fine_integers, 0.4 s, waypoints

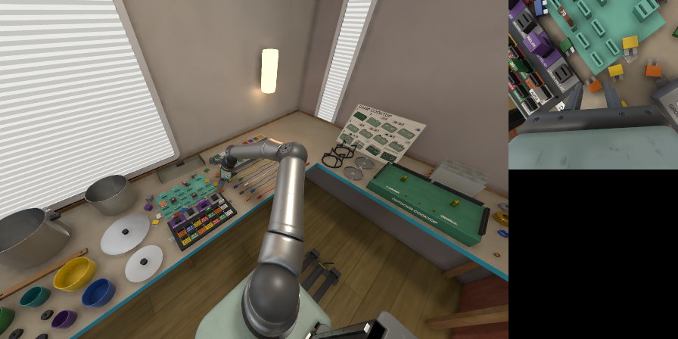R 612 -174 50, 13 38 -91, 84 -53 -10, 39. Base. Camera -4 96 773, 56 -47 -68, -65 -76 0
61180,-17414,5015,-24835,-13458,-4402,3900,0,0,0

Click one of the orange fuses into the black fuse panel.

61001,-17730,3886,-19289,-17524,-6354,3900,-3,5,0
